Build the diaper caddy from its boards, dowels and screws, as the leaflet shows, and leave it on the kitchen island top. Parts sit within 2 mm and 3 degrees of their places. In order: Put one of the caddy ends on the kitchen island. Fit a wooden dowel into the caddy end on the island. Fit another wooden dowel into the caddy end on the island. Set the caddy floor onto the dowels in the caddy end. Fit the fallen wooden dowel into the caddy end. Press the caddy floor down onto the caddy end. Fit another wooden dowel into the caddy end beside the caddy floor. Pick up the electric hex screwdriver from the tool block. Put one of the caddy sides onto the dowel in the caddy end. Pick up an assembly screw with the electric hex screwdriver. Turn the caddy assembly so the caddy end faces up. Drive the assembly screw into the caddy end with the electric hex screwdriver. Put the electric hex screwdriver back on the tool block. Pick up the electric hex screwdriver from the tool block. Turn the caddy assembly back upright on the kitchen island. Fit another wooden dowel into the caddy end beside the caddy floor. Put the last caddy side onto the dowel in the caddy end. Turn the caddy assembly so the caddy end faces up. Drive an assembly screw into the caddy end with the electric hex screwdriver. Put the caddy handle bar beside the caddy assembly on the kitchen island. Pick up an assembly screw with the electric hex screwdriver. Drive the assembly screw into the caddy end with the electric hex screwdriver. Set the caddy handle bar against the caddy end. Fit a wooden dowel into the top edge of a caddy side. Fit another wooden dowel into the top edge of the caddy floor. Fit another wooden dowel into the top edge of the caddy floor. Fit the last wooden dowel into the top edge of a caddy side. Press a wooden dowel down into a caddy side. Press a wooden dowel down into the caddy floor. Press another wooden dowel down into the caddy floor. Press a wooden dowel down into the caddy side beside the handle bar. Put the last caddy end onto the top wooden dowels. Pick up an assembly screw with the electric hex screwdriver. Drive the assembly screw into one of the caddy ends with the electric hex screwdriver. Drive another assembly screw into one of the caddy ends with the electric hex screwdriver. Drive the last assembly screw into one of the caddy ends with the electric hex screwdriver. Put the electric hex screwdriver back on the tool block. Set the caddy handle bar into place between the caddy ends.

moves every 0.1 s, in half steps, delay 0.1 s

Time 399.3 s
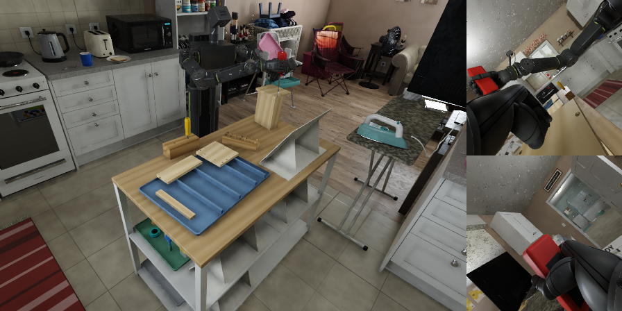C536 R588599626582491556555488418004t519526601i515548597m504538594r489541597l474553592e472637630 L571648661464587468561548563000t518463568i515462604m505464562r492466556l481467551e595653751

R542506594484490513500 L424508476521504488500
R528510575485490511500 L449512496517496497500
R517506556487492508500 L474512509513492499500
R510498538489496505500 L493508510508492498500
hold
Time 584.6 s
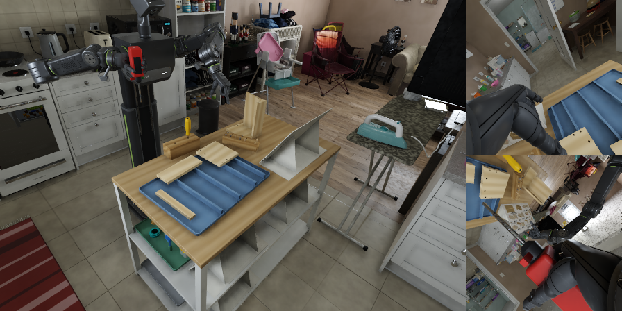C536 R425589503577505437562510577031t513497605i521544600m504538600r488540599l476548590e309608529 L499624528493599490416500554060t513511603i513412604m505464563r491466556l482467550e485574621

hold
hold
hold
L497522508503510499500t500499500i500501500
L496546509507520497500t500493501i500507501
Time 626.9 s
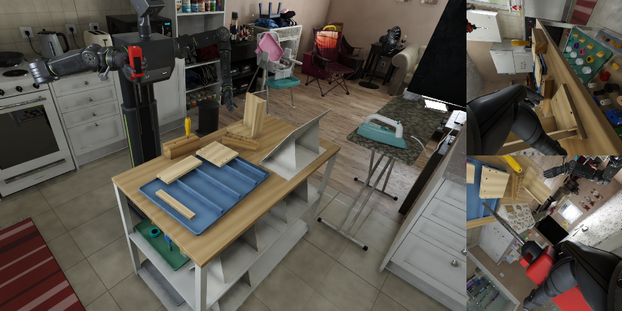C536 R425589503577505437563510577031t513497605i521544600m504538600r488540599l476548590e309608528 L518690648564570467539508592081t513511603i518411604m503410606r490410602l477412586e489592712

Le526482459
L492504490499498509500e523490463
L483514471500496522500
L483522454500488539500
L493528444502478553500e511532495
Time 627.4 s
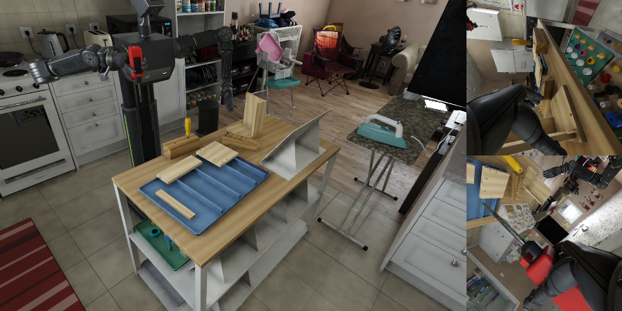C536 R425589502577505437563510577031t513497605i521544600m504538600r488540599l476548590e309608528 L516691645559574468537511592081t513511603i518411604m503410606r490410602l477412586e493592706

L500528447505466559500e511534495
L502524458505456559500e514526483
L494512477504446554500e515500474
L488500496503440548500e517476461
L484484516502434540500
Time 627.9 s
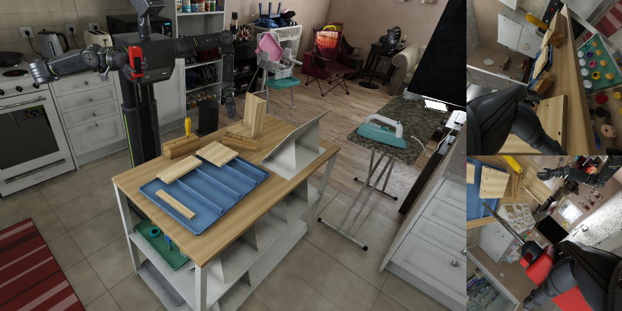C536 R425589503577505437563510577031t513497605i521544600m504538600r488540599l476548590e310609528 L515697636531594484502517599081t513511603i518411604m503410606r490410602l477412586e496595702

L486474534502430533500
L493464549503428527500
L502456560503426524500
L512452564502424521500
L522450566502424518500
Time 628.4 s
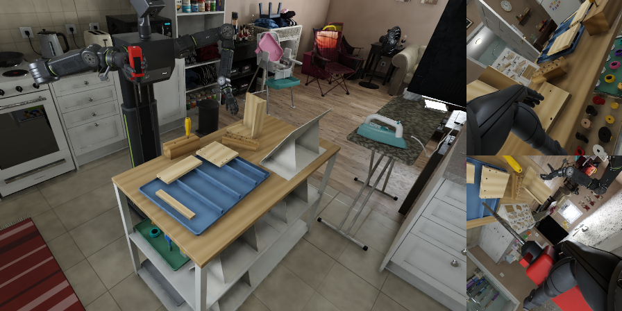C536 R425589502577504437563510577031t513497605i521544600m504538600r488540599l476548590e309609528 L513691644513599496449510585081t513511603i518411604m503410606r490410602l477412586e495580696

L531450568503424517500e482420456
L540450569501424516500e481422453
L545450572499424512500e479428449
L546450578499422509500e483432430
L539456578499430504500e489442414
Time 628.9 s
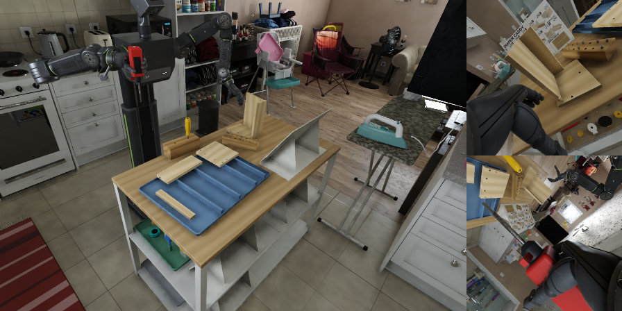C536 R425589502577505437563510577031t513497605i521544600m504538600r488540599l476548590e309608528 L520681659501600500410501544081t513511603i518411604m503410606r490410602l477412586e491565688

L527464567500444500500e493456415
L516478547501464498500e496476439
hold
hold
hold
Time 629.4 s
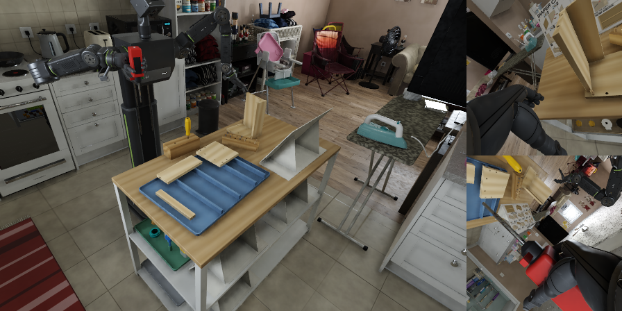C536 R425589502577505437563510577031t513497605i521544600m504538600r488540599l476548590e309609528 L525675669500600500401500513081t513511603i518411604m503410606r490410602l477412586e490559677

hold
hold
R499494502e501492498 L499494502e502494497
R499480502e501480498 L499482502e502482497
R498462503e500464500 L499464502e501466498
R498446503e501450498 L499448502e497450498
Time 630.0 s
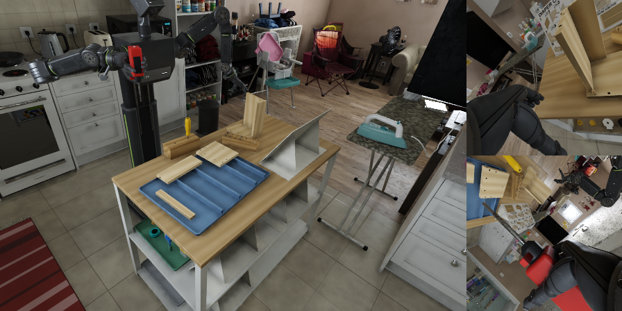C536 R425588502577505437563510577031t513497605i521544600m504538600r488540599l476548590e310606528 L525674669500600500401500513081t513511603i518411604m503410606r490410602l477412586e490556676

R498436503e502444497 L498436503e491440499
R498440503e502444497 L498440503e494442498
R498442503e502446497 L499444502e497446498
R498446503e501448498 L499448502e501450498
R501446503e501446498 L499448502e501448498
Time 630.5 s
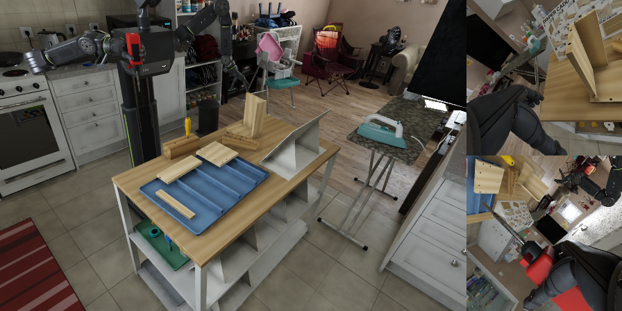C536 R425576502577505437563510577031t513497605i521544600m504538600r488540599l476548590e310595528 L525661670500600500401500514081t513511603i518411604m503410606r490410602l477412586e488544676

R499446502e501446498 L499448502e503450499
R498454503e499448502 L499456502e508456498
R498468503e499462502 L499470502e510470500
Re500478500
hold
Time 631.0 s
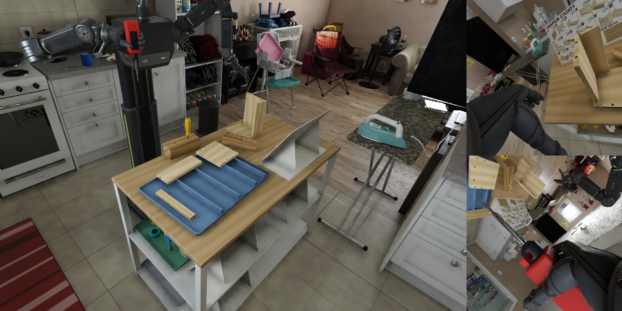C536 R425566503577504437563510577031t513497605i521544600m504538600r488540599l476548590e309586528 L525652669500600500401500514081t513511603i518411604m503410606r490410602l477412586e490536676

hold
hold
hold
B500499499
B499494495
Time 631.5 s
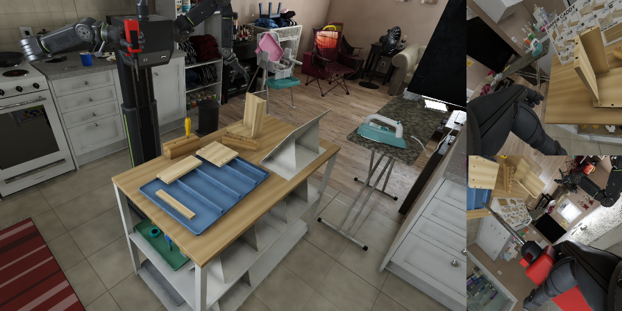C536 R425566502577505437563510577031t513497605i521544600m504538600r488540599l476548590e309586528 L525652669500600500401500514081t513511603i518411604m503410606r490410602l477412586e490536676

B499486487
B498476478
B496466469
B494457462
B494450455
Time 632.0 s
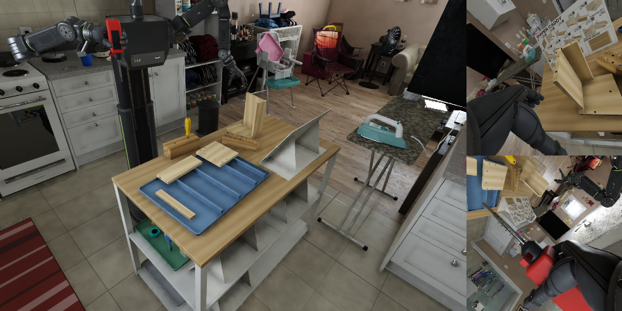C536 R403566490571505430569511571031t513497605i521544600m504538600r488540599l476548590e289586526 L517653648500600500403500522081t513511603i518411604m503410606r490410602l477412586e482536657

B493445450
B492440446
B491437443
L498498503 B491436442
B491437442
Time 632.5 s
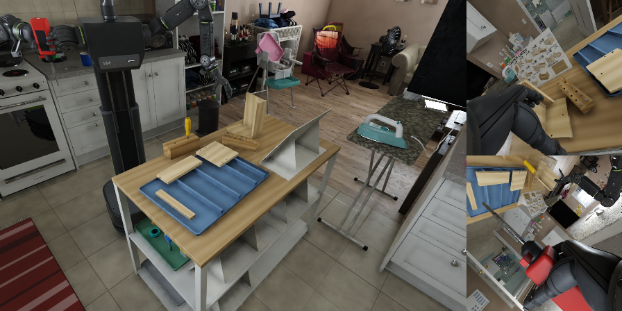C536 R348566470556505418582510557031t513497605i521544600m504538600r488540599l476548590e244586527 L491652602500600500409500541081t513511603i518411604m503410606r490410602l477412586e459536619

B491438444
B492442447
B493447451
B494453457
B495461465
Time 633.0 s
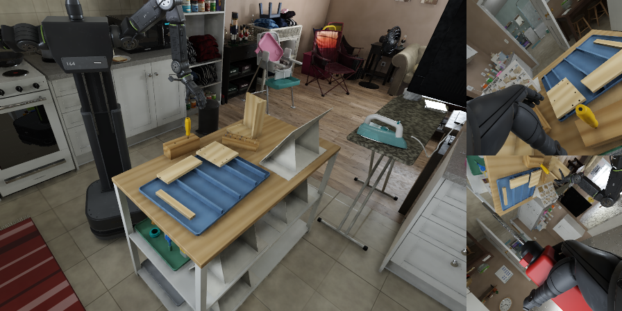C536 R293566460540505409591510540031t513497605i521544600m504538600r488540599l476548590e203586536 L458652564501600500418500557081t513511603i518411604m503410606r490410602l477412586e431536586

B496470473
B498479481
B499489490
hold
hold
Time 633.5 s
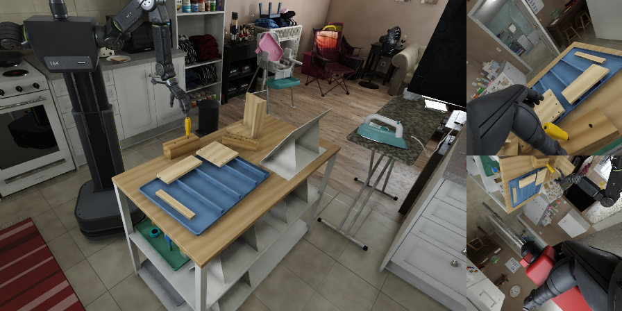C536 R275566460535505406593510535031t513497605i521544600m504538600r488540599l476548590e190585541 L447652553500600500422500562081t513511603i518411604m503410606r490410602l477412586e421536577

hold
hold
hold
L494496481488494504500
L495496458473488511500
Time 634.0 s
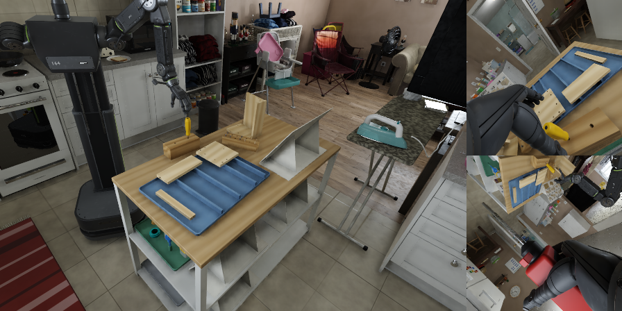C536 R276566460535505406593510535031t513497605i521544600m504538600r488540599l476548590e190586541 L447652552500600499421501561081t513511603i518411604m503410606r490410602l477412586e421536578

L498498436458476519500
L502498426447468527500
L506498429442462531500e547552566
L508498435441460532500e542556551
L512500445443456533500e537558535
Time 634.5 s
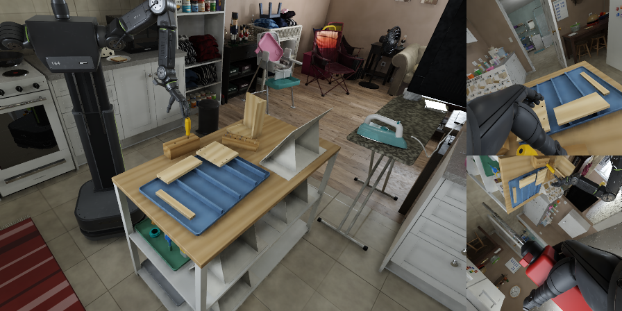C536 R276566460535505406593510535031t513497605i521544600m504538600r488540599l476548590e190585541 L447652536486592462409503541081t513511603i518411604m503410606r490410602l477412586e429544589

L515504454443454536500e536566539
L518508464445454537500
L522510472445454537500
L525514478446454536500
L526516484447452538500
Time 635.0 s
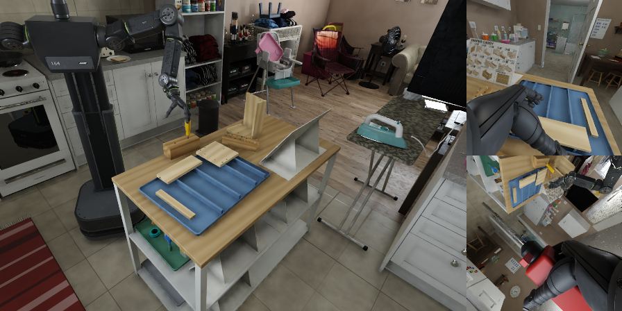C536 R276566460535505406593510535031t513497605i521544600m504538600r488540599l476548590e190586541 L451652526484564425401487510081t513511603i518411604m503410606r490410602l477412586e437560601

L526516487447452538500
L525518488447454538500
L524518490448454537500
L524518490448454537500
L525518493448454537500
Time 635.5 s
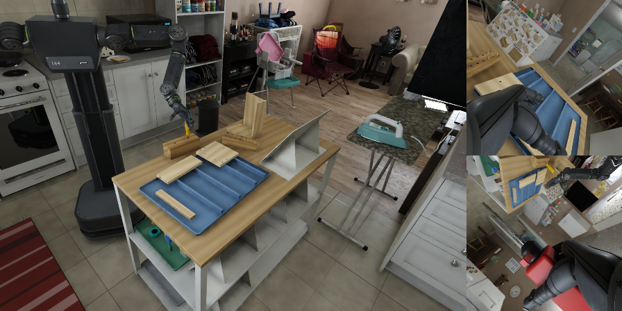C536 R276566460535505406593510535031t513497605i521544600m504538600r488540599l476548590e190585541 L457655523501528404410459487081t513511603i518411604m503410606r490410602l477412586e438584614

L525516493447454538500
L525516493446456536500
L525512493446456536500
L523512494446456536500
L525510495446454536500
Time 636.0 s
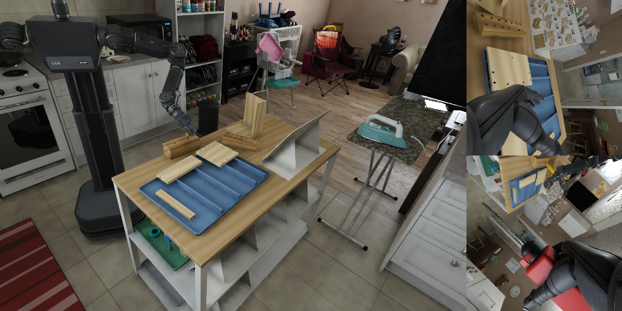C536 R276566460535505406593510535031t513497605i521544600m504538600r488540599l476548590e190585541 L464657520530494405431430483081t513511603i518411604m503410606r490410602l477412586e433607620

L525510495444454535500
L525510495444454535500
L525508495444456535500
L524508497444456535500
L524508500444456535500
